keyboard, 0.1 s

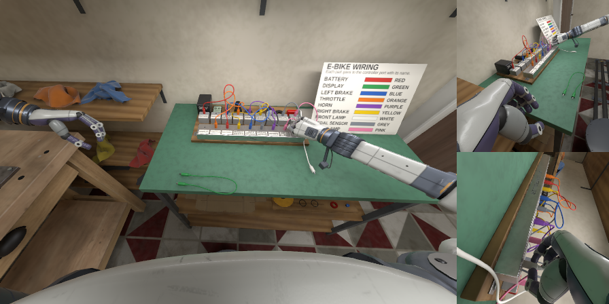R 308 467 512, 11 44 89, -97 -13 18, 1, tips 16 34 106, 19 57 109, 7 45 63, -10 43 56, -23 42 51. L -426 358 320, 46 83 -31, -73 15 -67, 24, tips 15 -28 124, 21 -66 125, 4 -66 125, -12 -67 122, -27 -69 109. Base. Camera 538, 0 79 61, 100 0 0

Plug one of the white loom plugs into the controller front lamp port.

R> z7 thumb 0 -3 0 index -1 5 0 middle 0 0 1 L> x1
